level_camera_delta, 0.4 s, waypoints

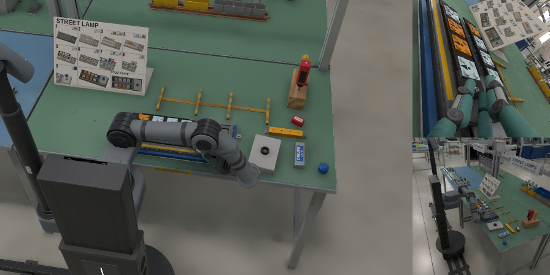R 5 1382 1166, -65 24 72, -16 -97 18, 18. Base. Camera 1453, 3 76 65, 100 -3 0

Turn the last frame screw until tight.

R504480495505493477500 B500500500
